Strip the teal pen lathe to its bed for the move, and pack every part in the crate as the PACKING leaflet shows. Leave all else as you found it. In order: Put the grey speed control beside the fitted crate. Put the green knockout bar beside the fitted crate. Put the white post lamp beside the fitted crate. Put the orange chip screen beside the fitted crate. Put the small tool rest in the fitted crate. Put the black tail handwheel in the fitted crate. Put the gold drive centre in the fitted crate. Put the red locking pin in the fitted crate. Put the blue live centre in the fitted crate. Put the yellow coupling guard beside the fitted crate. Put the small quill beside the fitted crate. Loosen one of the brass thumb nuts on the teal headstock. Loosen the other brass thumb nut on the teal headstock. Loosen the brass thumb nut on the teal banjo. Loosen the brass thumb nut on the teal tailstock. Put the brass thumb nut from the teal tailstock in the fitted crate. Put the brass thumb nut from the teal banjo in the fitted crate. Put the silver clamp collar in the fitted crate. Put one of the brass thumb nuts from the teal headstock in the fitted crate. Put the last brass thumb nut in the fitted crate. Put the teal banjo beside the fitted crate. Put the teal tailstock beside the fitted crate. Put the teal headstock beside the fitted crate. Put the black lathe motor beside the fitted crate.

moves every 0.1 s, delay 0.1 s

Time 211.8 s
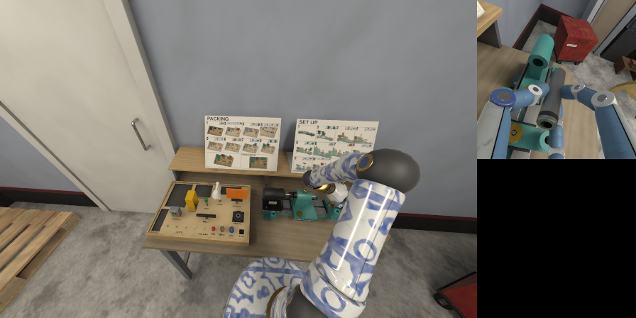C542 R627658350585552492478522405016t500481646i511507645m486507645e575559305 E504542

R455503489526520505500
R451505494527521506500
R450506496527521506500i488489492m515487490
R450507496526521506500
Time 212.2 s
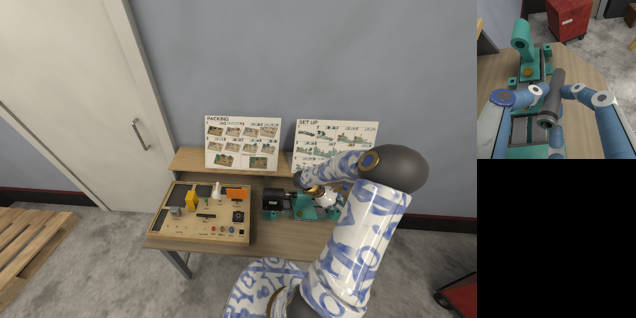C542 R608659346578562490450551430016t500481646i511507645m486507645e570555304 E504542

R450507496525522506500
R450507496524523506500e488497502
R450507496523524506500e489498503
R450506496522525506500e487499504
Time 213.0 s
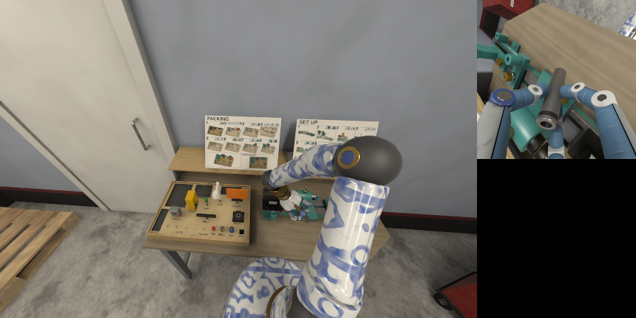C542 R569665342562578491423562514016t500481646i512507645m486507645e559553306 E504542

R449506496519527507500
R449507496518528507500e486502506
R450507496517529507500
R450507496515530507500
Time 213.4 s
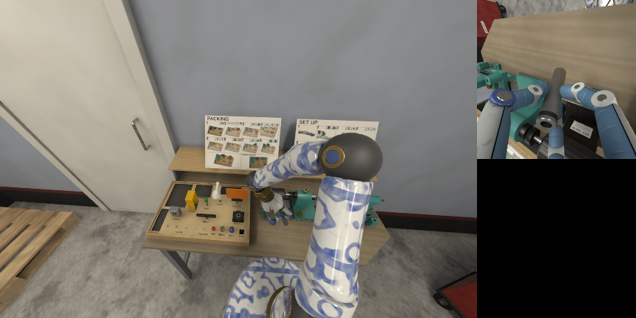C542 R547668340551586492433545559016t500481646i512506645m486507645e552552307 E504542

R449506496514530507500
R450506496514530507500
R451507496514530507500i490489493m513486491
R452507496513530507500
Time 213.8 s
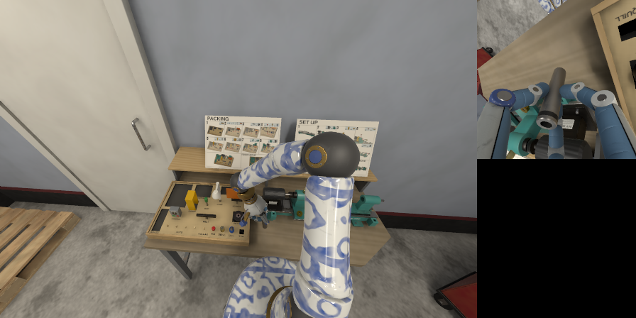C542 R527671338540591492464524590016t500481646i512506645m486507645e544553310 E504542

R456506496511526506500e484503504
R464505496509521505500
R476509497506514504500
R487511499504508503500
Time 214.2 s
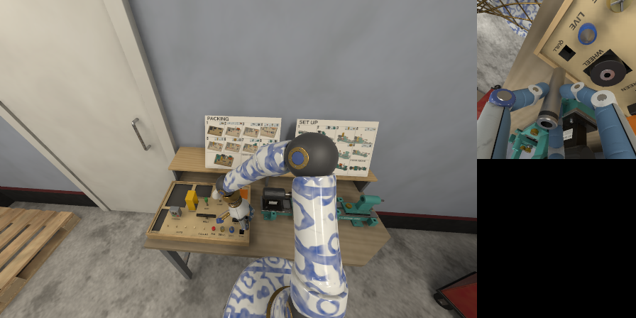C542 R507675336530595495502505600016t500481646i512506645m486507645e535555312 E504542

R495507500
hold
hold
hold
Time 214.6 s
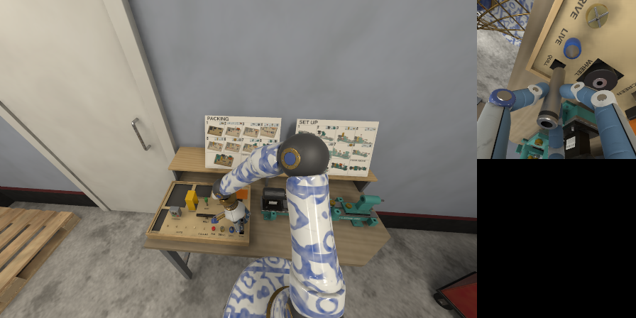C542 R505678336528596496506503600016t500481646i512506645m486507645e534556312 E504542

R500504497499500501500i490489493m512485491
R500507495
hold
R499501499
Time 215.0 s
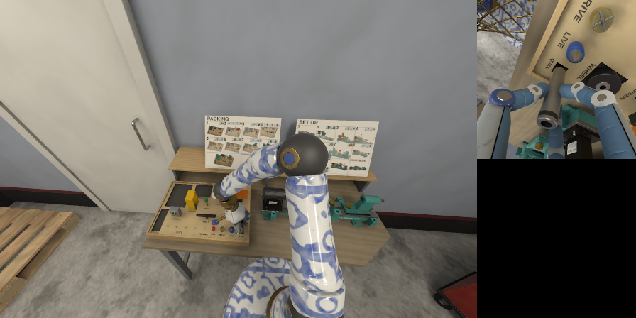C542 R505680335527596495506504600016t500481646i512506645m486507645e534557313 E504542

hold
R500499500
hold
Rt499519490i491490493m512485491
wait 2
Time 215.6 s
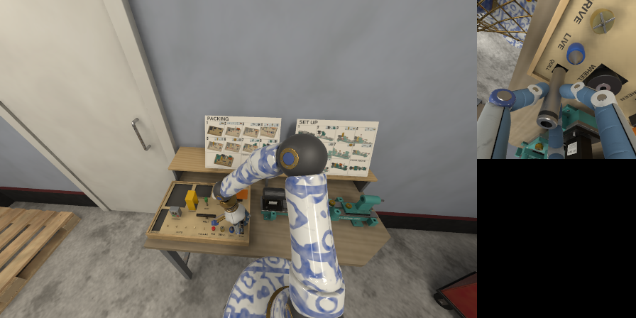C542 R505680335527596495506504600016t500481646i512506645m486507645e534557313 E504542

R501500500
R501502500
R500503500
R500503500i492489494
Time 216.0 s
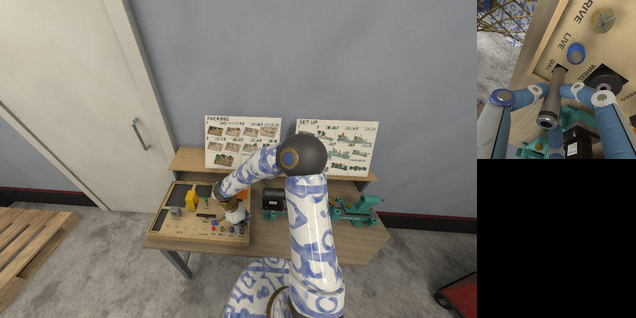C542 R505680335527596495506504600016t500481646i512506645m486507645e534557314 E504542

R500502500
hold
hold
hold
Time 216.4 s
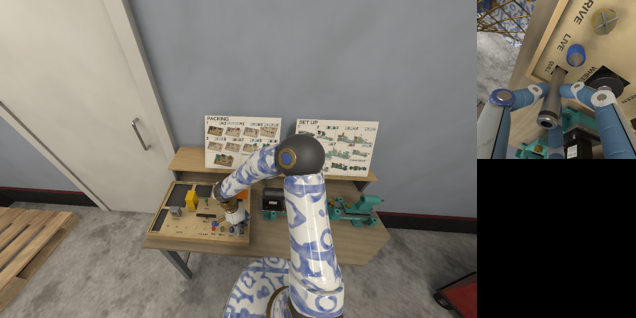C542 R505682335527596495506504600016t500481646i512506645m486507645e533558314 E504542

R500507500
R500515500
R499517500
R500515499
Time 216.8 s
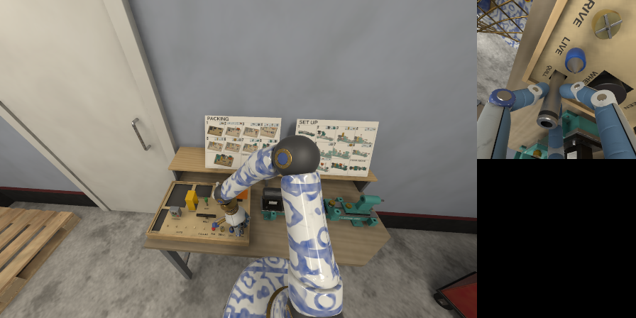C542 R505687335527596495506504600016t500481646i512506645m486507645e531561317 E504542

R500508499
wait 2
R500500500
Rt500515493i494493496m510491494
Rt500505498i498497499m503496498
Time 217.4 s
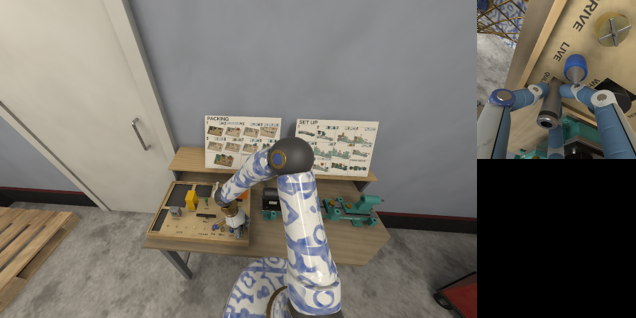C542 R505689335527596495506504600016t500481646i512506645m486507645e530562318 E504542

Rt500499500i501500500m499500500
Rt500499500i501500500
Rt500499500i502501500m498500500
Rt500498500i502501500m498501500
Rt500497500i503502500m497501500
Rm497501500
